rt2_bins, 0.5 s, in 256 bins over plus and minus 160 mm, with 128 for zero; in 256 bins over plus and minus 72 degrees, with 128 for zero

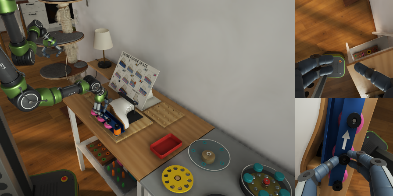R 476 43 106, -5 -4 -100, -74 -67 6, 17, tips 0 -18 145, 12 15 146, -12 16 146. L 204 601 249, 0 0 -100, 100 -7 0, 38, tips 0 28 129, 12 -27 131, -12 -27 130. Base. Camera 406 -1079 960, 25 79 -56, 96 -28 3

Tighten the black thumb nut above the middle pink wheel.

0 127 128 128 128 129 177 212 128 117 131 128 136 130 128 134 130 128 128 128 128 128 128 177 128 128 128 128 128 128 128 128 128 128 128 128
